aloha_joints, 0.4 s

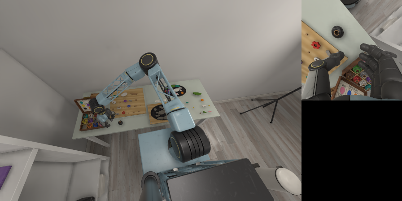R joints -5 80 68 110 -88 66 -17, 430 494 100, 0 1 -100, -64 77 1, 44, tips 0 -35 176, 30 32 178, 0 33 178, -30 33 178. Torso joints 710. Base. Head -12 57. Camera 9 190 987, 53 -11 -84, -20 -98 0
[-0.086, 1.396, 1.191, 1.914, -1.532, 1.146, -0.304, 0.29, 0.000, -0.035, 0.176, 0.030, 0.032, 0.178, 0.000, 0.033, 0.178, -0.030, 0.033, 0.178, 0.710, 0.000, 0.000, 0.000, -0.204, 0.998]

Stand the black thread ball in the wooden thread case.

[0.041, 1.371, 1.170, 2.069, -1.576, 1.120, -0.276, 0.29, 0.000, -0.035, 0.175, 0.030, 0.032, 0.178, 0.000, 0.033, 0.178, -0.030, 0.032, 0.178, 0.711, 0.000, 0.000, 0.000, -0.204, 0.998]
